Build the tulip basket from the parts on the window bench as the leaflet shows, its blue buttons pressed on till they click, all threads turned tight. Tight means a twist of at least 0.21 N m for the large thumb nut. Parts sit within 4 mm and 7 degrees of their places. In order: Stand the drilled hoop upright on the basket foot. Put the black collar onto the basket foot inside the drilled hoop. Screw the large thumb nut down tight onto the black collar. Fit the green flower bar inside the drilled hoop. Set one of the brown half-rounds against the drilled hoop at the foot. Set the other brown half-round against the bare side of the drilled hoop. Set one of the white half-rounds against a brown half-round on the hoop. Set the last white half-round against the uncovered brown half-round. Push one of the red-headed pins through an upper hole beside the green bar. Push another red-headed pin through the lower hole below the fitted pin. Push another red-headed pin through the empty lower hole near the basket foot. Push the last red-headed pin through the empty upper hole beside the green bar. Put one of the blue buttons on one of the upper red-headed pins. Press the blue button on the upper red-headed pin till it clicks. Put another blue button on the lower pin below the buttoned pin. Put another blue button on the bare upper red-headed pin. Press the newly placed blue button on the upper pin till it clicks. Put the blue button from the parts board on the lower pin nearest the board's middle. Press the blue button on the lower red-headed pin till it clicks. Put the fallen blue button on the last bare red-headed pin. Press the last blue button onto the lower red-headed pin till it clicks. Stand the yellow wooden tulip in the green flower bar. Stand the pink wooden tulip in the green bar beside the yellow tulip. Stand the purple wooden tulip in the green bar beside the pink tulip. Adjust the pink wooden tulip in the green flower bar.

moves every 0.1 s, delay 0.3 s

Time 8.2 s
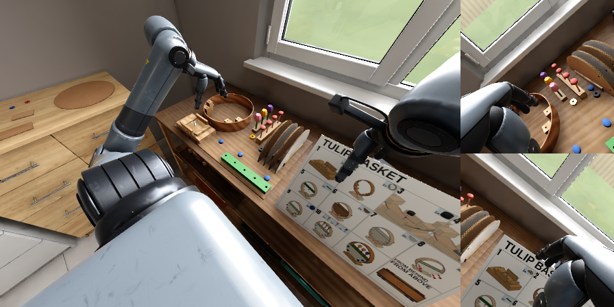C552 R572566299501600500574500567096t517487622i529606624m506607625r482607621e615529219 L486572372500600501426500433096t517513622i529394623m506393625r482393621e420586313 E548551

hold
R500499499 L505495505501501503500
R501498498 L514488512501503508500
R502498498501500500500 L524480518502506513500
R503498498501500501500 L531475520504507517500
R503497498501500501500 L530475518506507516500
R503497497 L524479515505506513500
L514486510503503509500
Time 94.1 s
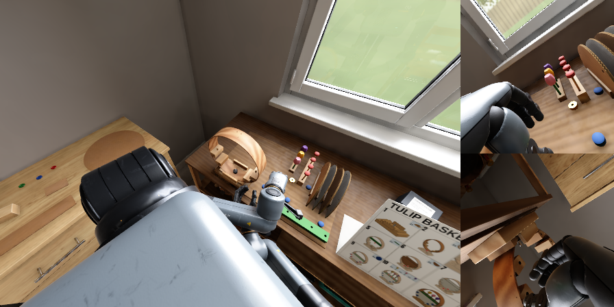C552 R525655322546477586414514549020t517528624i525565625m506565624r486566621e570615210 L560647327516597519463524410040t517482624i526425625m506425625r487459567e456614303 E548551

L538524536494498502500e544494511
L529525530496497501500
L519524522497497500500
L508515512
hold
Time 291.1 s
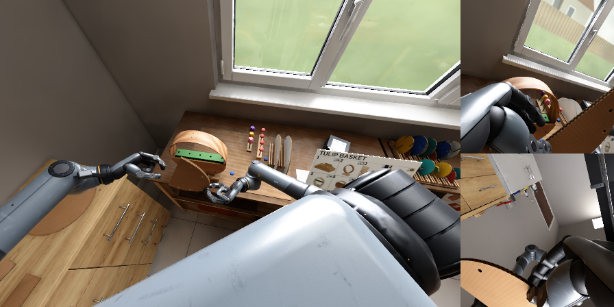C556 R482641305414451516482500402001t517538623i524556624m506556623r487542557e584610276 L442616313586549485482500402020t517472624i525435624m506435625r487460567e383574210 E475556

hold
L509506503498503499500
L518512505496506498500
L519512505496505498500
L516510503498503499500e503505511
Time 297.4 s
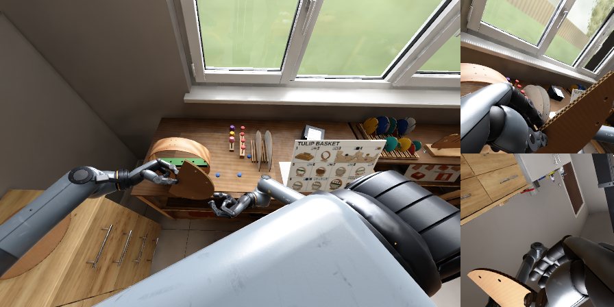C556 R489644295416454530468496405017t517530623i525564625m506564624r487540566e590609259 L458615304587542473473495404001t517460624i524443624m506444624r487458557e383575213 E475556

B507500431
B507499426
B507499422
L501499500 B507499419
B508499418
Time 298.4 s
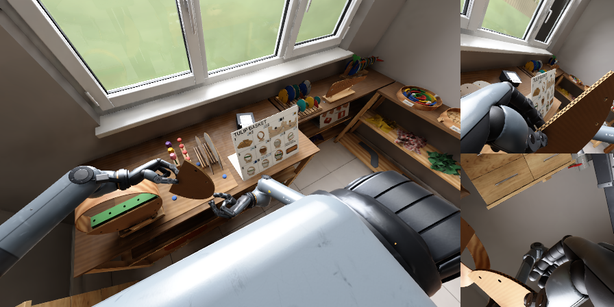C556 R489644295416454530468496405017t517530623i525564625m506564624r487540566e591609258 L458615304587542473472495404001t517460624i524443624m506444624r487458557e383575215 E475556

B507499430
B506499435
B505499441
B505499448
L500500499 B504499455
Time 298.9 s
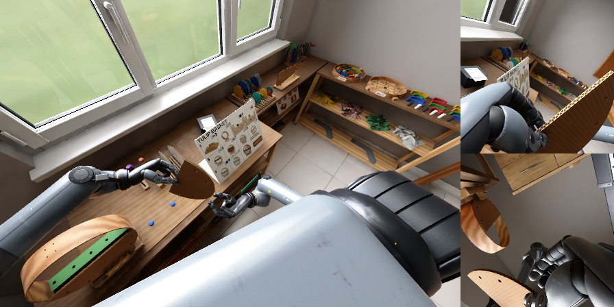C556 R489644295416454530468496405017t517530623i525564625m506564624r487540566e590609258 L458615304587542473472495404001t517460624i524443624m506444624r487458557e383575214 E475556

B503499463
B502499470
B502499479
L499500499 B501499488
R499500499
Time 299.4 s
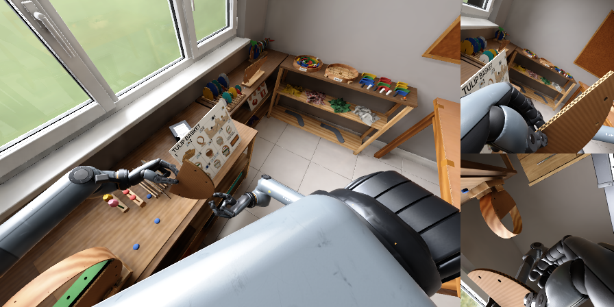C556 R489644295416454530468496405017t517530623i525564625m506564624r487540566e590609259 L458615304587542473472495404001t517460624i524443624m506444624r487458557e383575212 E475556

hold
hold
hold
hold
B500500500
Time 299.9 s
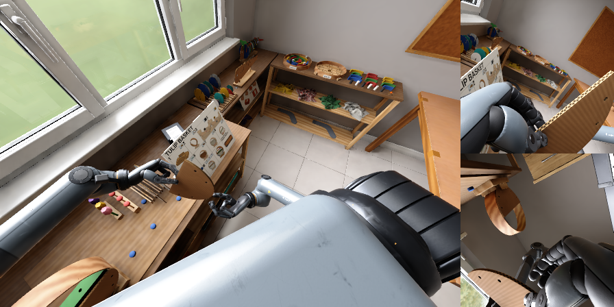C556 R489644295416454530468496405017t517530623i525564625m506564624r487540566e590609260 L457615304587542473472495404001t517460624i524443624m506444624r487458557e384575210 E475556

E508500
Lt503485494i499509497r500499500 E528500
E556499
E586499
E614498
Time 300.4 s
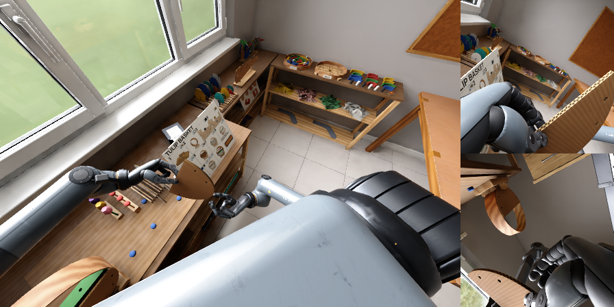C556 R490644295417454531467496406017t517530623i525564625m506564624r487540566e590609258 L459615305586542471471495404001t517460624i524443624m506444624r487458557e383575212 E476556

E637498
E653498
E662498
E662498
E655498
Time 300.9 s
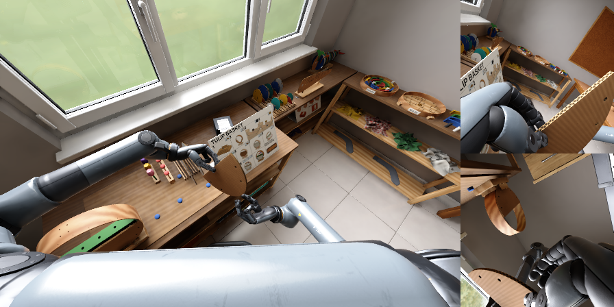C556 R525645293445454570423496437017t517530623i525564625m506564624r487540566e591609209 L503615317559542431426495433001t517461623i524443624m506444624r486457557e391575277 E507555

E640498
E618499
E590499
E558499
hold
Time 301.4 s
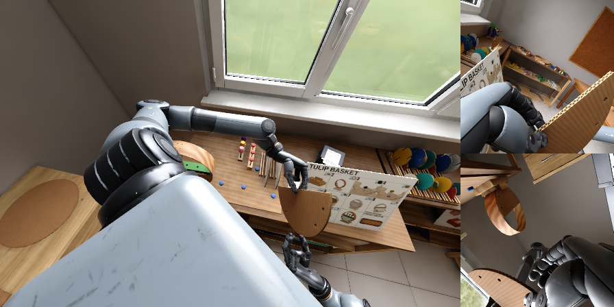C555 R563645257515454587401496515017t517530623i525564625m506564624r487540566e546609151 L567616289488542410401495511001t517461623i524443624m506444624r486457557e462576346 E555555

hold
hold
hold
hold
hold
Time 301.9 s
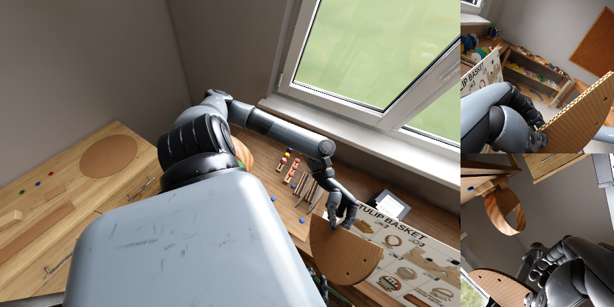C555 R568645240537454581408496540017t517530623i525564625m506564624r487540566e524609143 L580616270465542416407495536001t517461623i524443624m506444624r486457557e493576353 E570555

L500500502500501499500
L501502513501505496500
L503504526503509493500
L502504538505513490500
L500504547506516488500
L498503553508519486500
L496502556510520486500e514491503
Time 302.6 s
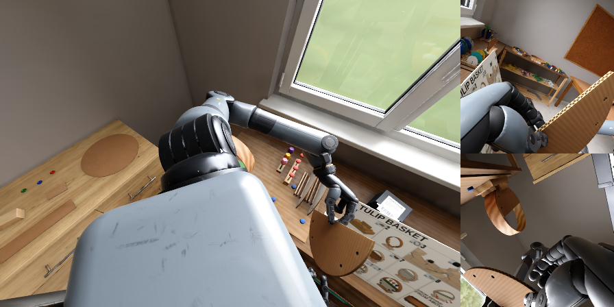C555 R568645240537454580409496540017t517530623i525564625m506564624r487540566e524609143 L581617278461547421411501545001t517461623i524443624m506444624r486457557e495577352 E570555

L496502556511520486500e514488504
L496502556512520486500e514489503
L495502557513520486500e513488503
L495501557513520487500
L494502557514520488500
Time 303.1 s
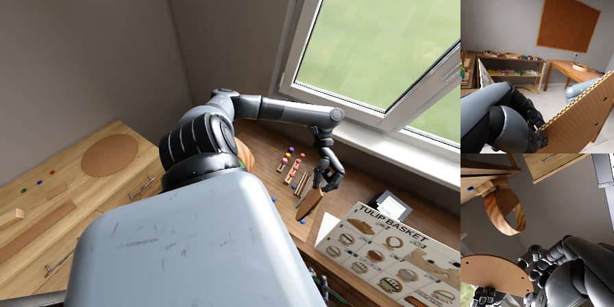C555 R568645240537454581409496540017t517530623i525564625m506564624r487540566e523609143 L579619308453570447433511574001t517461623i524443624m506444624r486457557e501573353 E570555

L493504557514520487500
L489506557513521487500
L483508555511521488500t502485495m500507497
L471511549507522489500
L460514543504523490500
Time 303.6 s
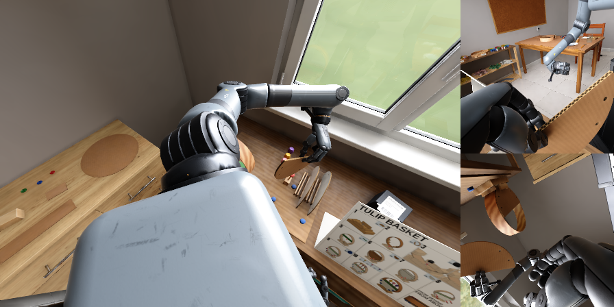C555 R568645240537454581409496540017t517530623i525564625m506564624r487540566e523609143 L576622341460590482467504594001t517461623i524443624m506444624r486457557e505568354 E570555

L451515534500522491500e470489506
L446515526497521492500
L444515520495520492500
L444515516494519493500
L443515514494519494500
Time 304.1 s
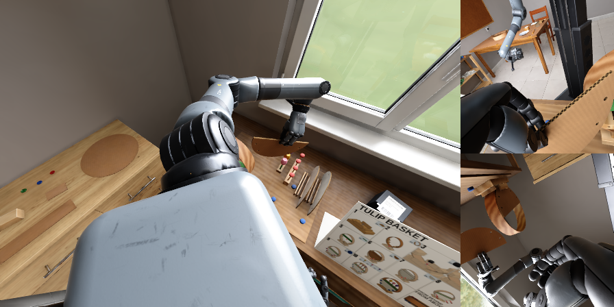C555 R568645240537454581409496540017t517530623i525564625m506564624r487540566e523609142 L557629364477597501507500600001t517461624i524443624m506444624r486457557e492563357 E570555

L443515512494519494500
L445516509494517494500
L448517505494515495500
L458516498496511496500
L471515493498508497500e489485498
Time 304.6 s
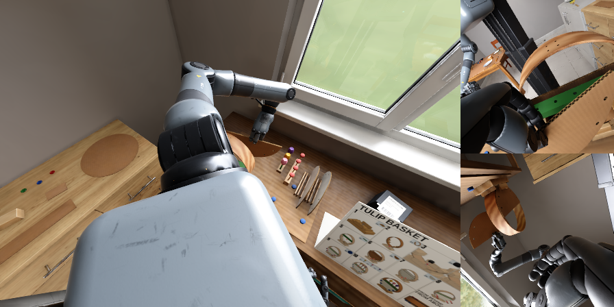C555 R568645240537454581409496540017t517530623i525564625m506564624r487540566e523609143 L526638372490599496542508590001t517461624i524443624m506444624r486457557e475555356 E570555

L485509494499504499500
hold
hold
hold
hold
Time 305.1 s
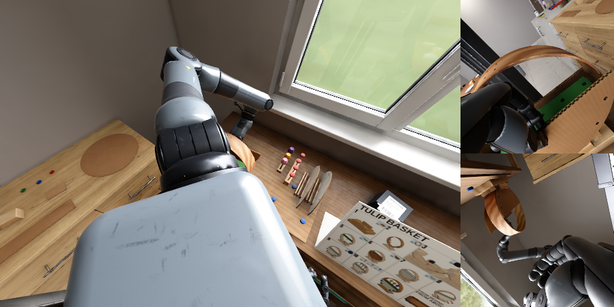C555 R568644240537454580409496540017t517530623i525564625m506564624r487540566e523609142 L510645371494599492556510582001t517461624i524443624m506444624r486457557e470549355 E570555

L496504495499504501500
L493508490499508502500
L493509489500506501500
L495508491502502499500
L495509493503500498500
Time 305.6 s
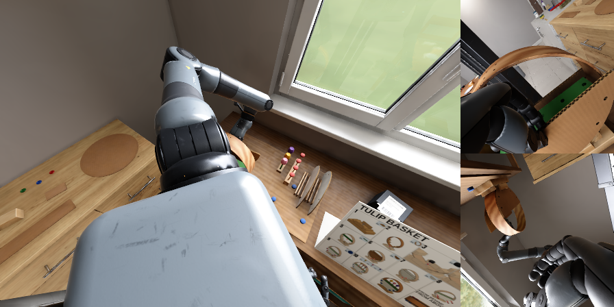C555 R568644240537454581409496540017t517530623i525564625m506564624r487540566e523609142 L509646369493599491559512580001t517461624i524443624m506444624r486457557e470550355 E570555

L496510494503500497500
L496511494503500497500
L497509496503500498500
L498505497
hold
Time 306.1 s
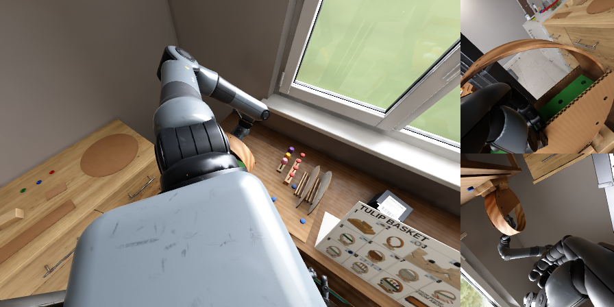C555 R568644240537454581409496540017t517530623i525564625m506564624r487540566e523609142 L506652365496600495562507578001t517461624i524443624m506444624r486457557e468548355 E570555

hold
hold
hold
hold
hold
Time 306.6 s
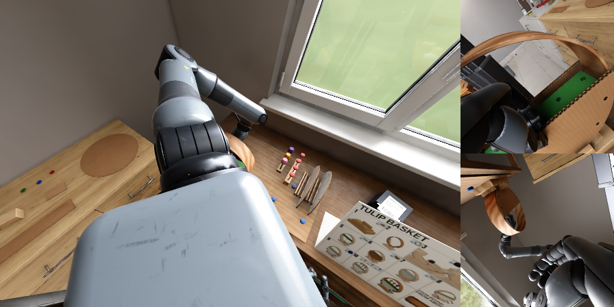C555 R568644240537454581409496540017t517530623i525564625m506564624r487540566e523609142 L506654364497600497562504578001t517461624i524443624m506444624r486457557e467548355 E570555

L500500501
hold
hold
hold
L501500499501501500500
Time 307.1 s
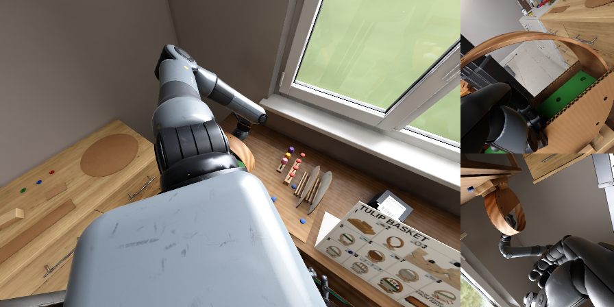C555 R568644240537454581409496540017t517530623i525564625m506564624r487540566e523609142 L506654365497600497562504578001t517461624i524443624m506444624r486457557e467548355 E570555

hold
hold
hold
hold
Lt501485495
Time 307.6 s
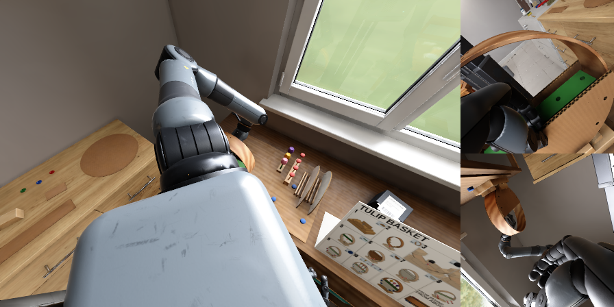C555 R568644240537454581409496540017t517530623i525564625m506564624r487540566e523609142 L506654365497600498563504578001t517461624i524443624m506444624r486457557e467548355 E570555

hold
hold
Lt501487495i499508497m500506497
Lt500495498i500503499m500502499
Lt500501500i500499500m500499500
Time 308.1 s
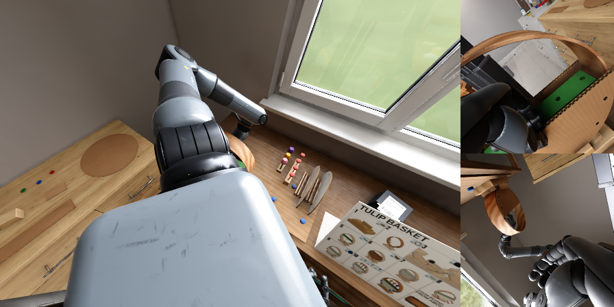C555 R568644240537454581409496540017t517530623i525564625m506564624r487540566e523609142 L506654365497600498563504578001t517461624i524443624m506444624r486457557e467548355 E570555

Lt500501500
Lt500501500i500498500m500498500
Lt500502500i500498500m500498500
Lt500505500i500496500m500496500
Lt500507500i500495500m500496500r500502504
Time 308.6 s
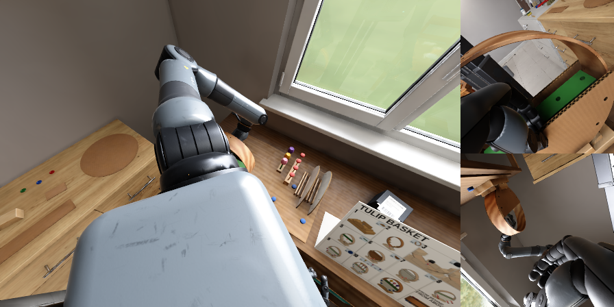C555 R568644240537454581409496540017t517530623i525564625m506564624r487540566e523609142 L506654365497600498563504578004t517463624i525441625m506442625r486457557e467548355 E570555

Lt500505500i500497500r500503506
Li500499500m500498500r500502507
L500500499r500501506
hold
Lr500500502
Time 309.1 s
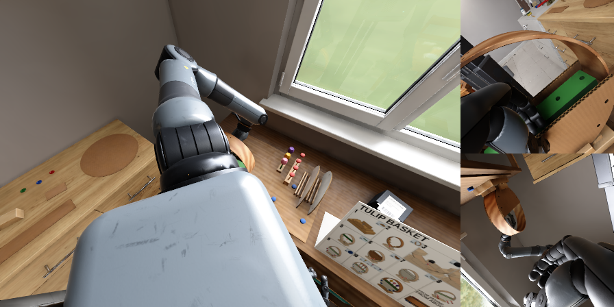C555 R568644240537454581409496540017t517530623i525564625m506564624r487540566e523609142 L506654365497600498563504578015t516469624i525437624m506438624r487460562e467548355 E570555

L500500500m500499500
hold
hold
L501498501
R499499502499501500500 L505490506
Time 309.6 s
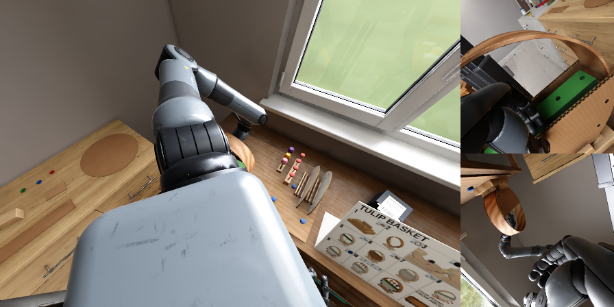C555 R568644240537454581409496540017t517530623i525564625m506564624r487540566e523609142 L506654364497600498563504578016t516469624i525437624m506437624r487460566e467548355 E570555

R497498503498502500500 L511482515
R495497504498502500500 L515483529501499500500
R495497506498503501500 L516489542503497501500
R495497507497503501500 L512491551505495502500
R495497507497503500500 L506490554507494502500
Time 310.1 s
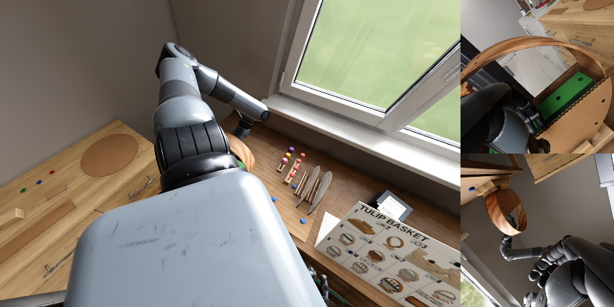C555 R567644241539455581409497542017t517530623i525564625m506564624r487540566e521608142 L509649369497600498563503578016t516469624i525437624m506437624r487460566e469548355 E570555

R495497505497502500500 L503490547507495502500
R496497503498502500500 L502492534505496501500
R498499501 L501496518
L500498506502500500500
hold
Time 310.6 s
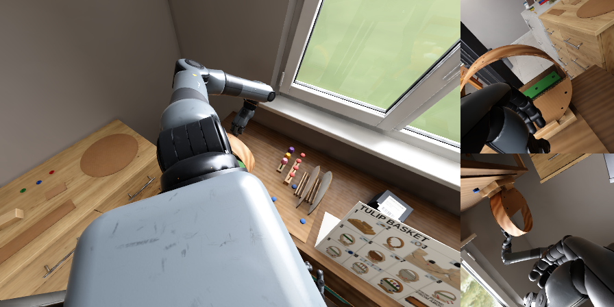C555 R565642244543460581412499547017t517530623i525564625m506564624r487540566e517607139 L514643395494600507555498583016t517470624i525437624m506437624r487460566e477558356 E570555

L500500500
hold
hold
R500500501
hold
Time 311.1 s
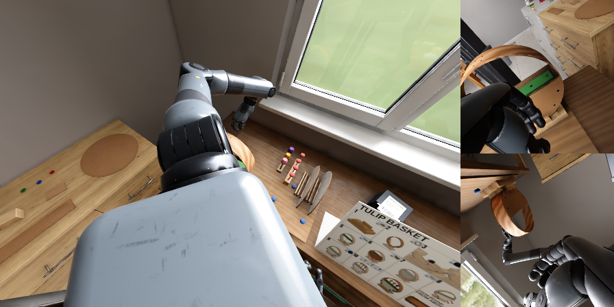C555 R564642244544460580412499547017t517530623i525564625m506564624r487540566e517607140 L514642399494599509555496584016t517470624i525437624m506437624r487460566e478558356 E570555

hold
hold
B500500502
B500500509
B500500519
B500500530
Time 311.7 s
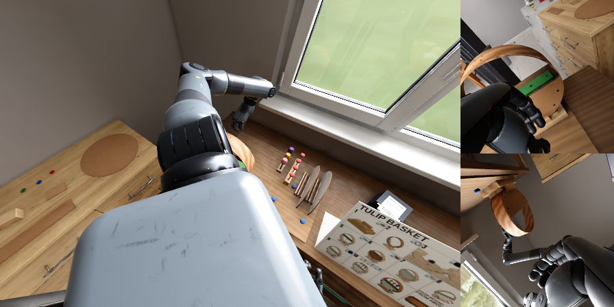C555 R564642245544460580412499547017t517530623i525564625m506564624r487540566e517607140 L514642398494599509555496584016t517470624i525437624m506437624r487460566e478558356 E570555

R499500501 L498500500 B500500539
B500500547
B500500554
L499500500 B500500560
B500500566
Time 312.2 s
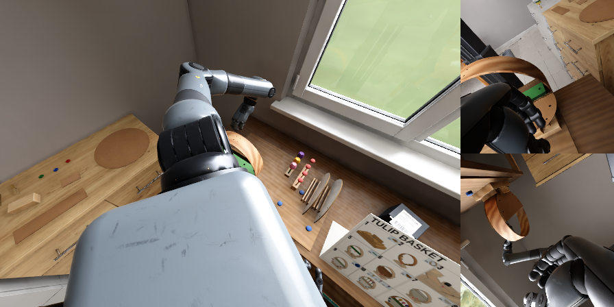C555 R564642245544460581412499547017t517530623i525564625m506564624r487540566e517607140 L514642398494599509555496584016t517470624i525437624m506437624r487460566e477558356 E570555

L499500500500499500500 B500500572
R500500500500499500500 B500500576
B500500579
B500500581
R499500500 B500500582
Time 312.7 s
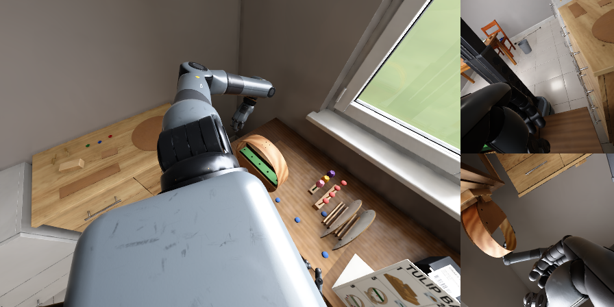C555 R564642245543460581412499547017t517530623i525564625m506564624r487540566e518607140 L514642398494599509554496584016t517470624i525437624m506437624r487460566e477558356 E570555

B500500581
B500500578
B500500575
B500500571
B500500566
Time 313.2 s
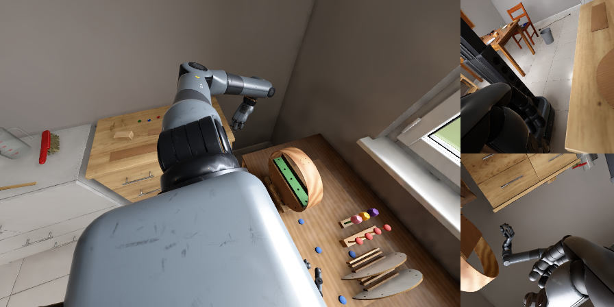C555 R564642245543460581412499547017t517530623i525564625m506564624r487540566e518607140 L514643398494599509554496584016t517470624i525437624m506437624r487460566e477558356 E570555

B500500560
B500500553
B500500544
R501500499 L501499500 B500500535
B500500526
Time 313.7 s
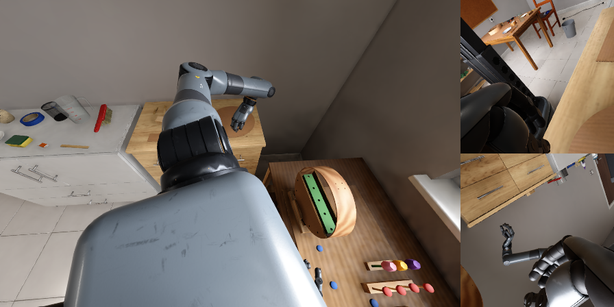C555 R564642245543460581412499547017t517530623i525564625m506564624r487540566e518607140 L514643398494599509554496584016t517470624i525437624m506437624r487460566e477558356 E570555

L502500499 B500500517
R500500499500501500500 L502500499500501501500 B500500508
hold
L501500500500500500500
hold
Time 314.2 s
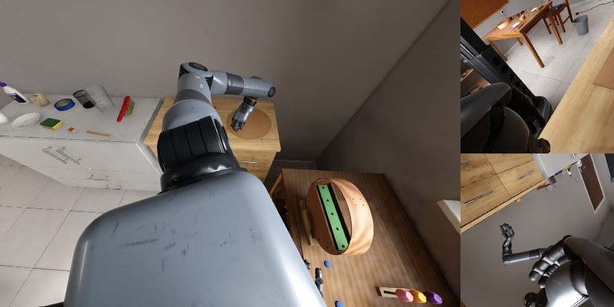C555 R564642245544460581412499547017t517530623i525564625m506564624r487540566e518607140 L514642398493599509555496584016t517470624i525437624m506437624r487460566e478558356 E570555

hold
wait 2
E489501
E467501
E436502
E405503
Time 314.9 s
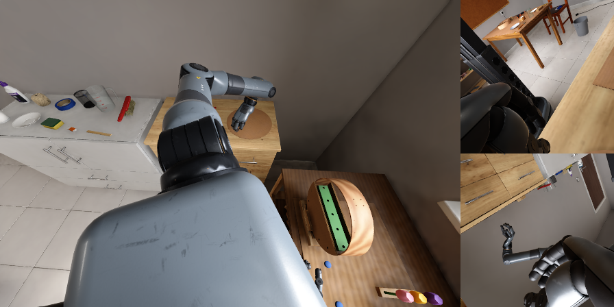C555 R564642245544460581412499547017t517530623i525564625m506564624r487540566e517607140 L514643398493599509554496584016t517470624i525437624m506437624r487460566e478559356 E570555

E378504
E358504
E347504
E346504
E354504
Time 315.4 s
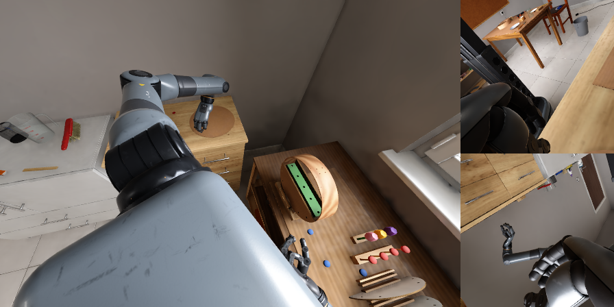C556 R553642270505460591400499505017t517530623i525564625m506564624r487540566e555607155 L442642387490599505514496599016t517470624i525437624m506437624r487460566e427558334 E545555

E372504
E399503
E431502
hold
hold
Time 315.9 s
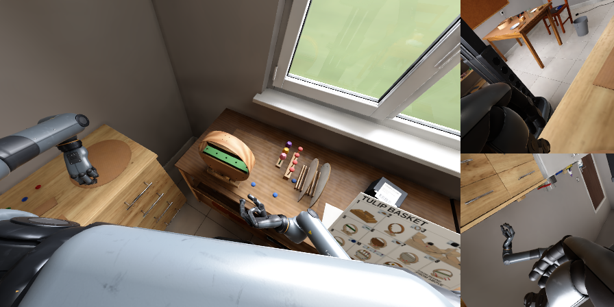C557 R511642294439460568426499433017t517530623i525564625m506564624r487540566e594606214 L350642299489599497440496580016t517470624i525437624m506437624r487460566e377558250 E500557

hold
hold
hold
hold
hold
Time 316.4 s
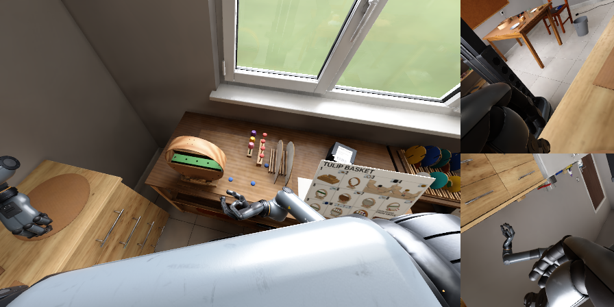C557 R500641294428460556439499421017t517530623i525564625m506564624r487540566e596606231 L340642270490599495426496567016t517470624i525437624m506437624r487460566e376558227 E490557

R504500504502497495500i500498499
R508499508504494489500t500504499i500496499m500498499
R513499513505491484500t500501500i500497500m500498500
R518499517506489481500t500502500i500499500m500499500
R522499522508487478500t500507498i500497499m500496499r500500498
R526500526508486477500t500499500i500499500m500500501r500500501
R530501530508487476500t500503499i500497499m500498499r500500499
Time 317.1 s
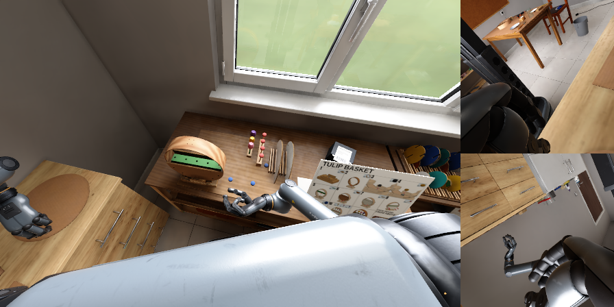C557 R504642298416471546449515415013t517532623i525561625m506562624r487540566e606600240 L340642270490599495426496567016t517470624i525437624m506437624r487460566e376558227 E490557

R532502533509487476500t499497502i500502501m500501501r500500501
R535504536509486477500t500501500i500499500m500498499
R538505538508486477500t501507498i500497499m500496499r500501498
R540504540508486476500t500499500i500501500m500501500r500500501
R540504540508486476500r500500501
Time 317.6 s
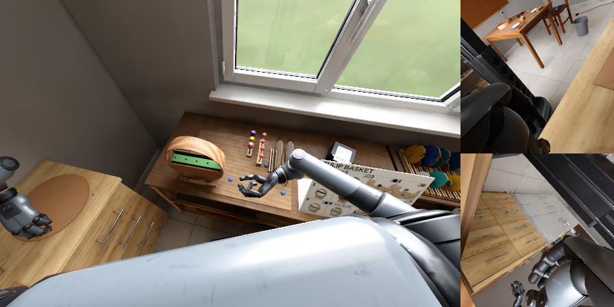C557 R519644313402507520485544412010t517534623i525560624m506561624r487540566e616587262 L340642270490599495426496567016t517470624i525437624m506437624r487460566e376558227 E490557

R538504538508487476500m500503501
R535503536508486476500
R533502533508486476500
R530501531508486476500
R527501529508486476500
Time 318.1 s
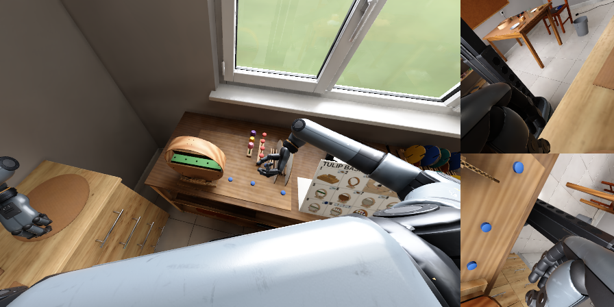C558 R541647334412548500530554421011t517533623i525561624m506561624r487540567e614577281 L340642270490599495426496567016t517470624i525437624m506437624r487460566e376558227 E490557

R524501527509486476500
R522501524509486476500
R520501522508486476500
R519501520508486476500
R517502519508486476500
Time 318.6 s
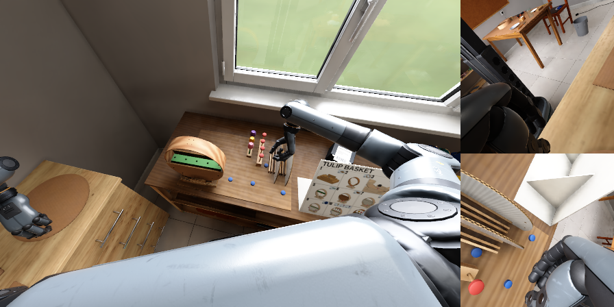C558 R559648350443582491570542443012t517533623i525561624m506561624r487540567e607573294 L340642270490599495426496567016t517470624i525437624m506437624r487460566e376558227 E490557

R515504517508486478500
R512506514507487480500
R509509510506490484500
R505511506504493488500
R502508502502496493500
